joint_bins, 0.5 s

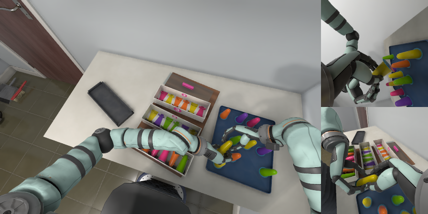R joints 34 55 -20 101 130 -102 42, 407 -211 192, -59 33 -74, 70 65 -28, 25, tips 13 21 105, 18 58 106, 3 58 105. L joints 50 11 -57 100 63 -49 -44, 382 -198 173, 55 -50 -66, 54 82 -17, 22, tips 13 -22 104, 18 -56 105, 4 -56 105. Torso joints 282. Base. Camera 237 -29 760, 39 17 -91, 31 -95 -5

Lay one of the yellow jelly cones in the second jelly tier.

145 133 126 114 140 119 126 121 128 124 128 128 130 128 128 130 128 129 134 129 125 144 133 123 20 127 127 127 127 129 128 128 129 128 128 128 128 128
